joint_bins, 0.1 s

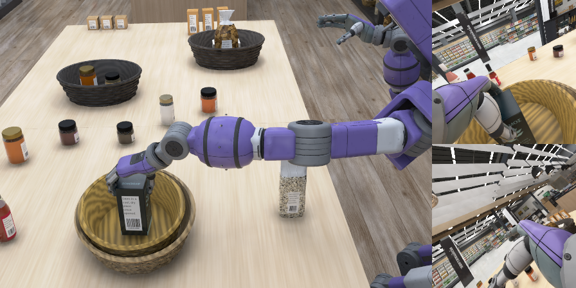R joints 76 18 -7 139 32 -75 87, 509 -61 1185, 44 89 -11, 86 -38 34, 96, tips 15 -12 123, 21 106 124, 4 106 125, -13 107 122. L joints -23 110 42 45 112 -38 12, 568 701 951, 25 -4 -97, -74 -65 -16, 65, tips 15 -6 124, 21 -87 126, 4 -86 125, -12 -86 122. Torso joints 317. Camera -332 1287 1689, 61 -61 -51, -71 -70 -2

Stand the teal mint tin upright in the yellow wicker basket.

128 128 128 128 128 128 128 255 128 128 128 128 128 128 128 128 128 128 128 128 128 127 128 129 128 129 128 134 128 128 128 128 128 128 128 128 128 128 128 128 128
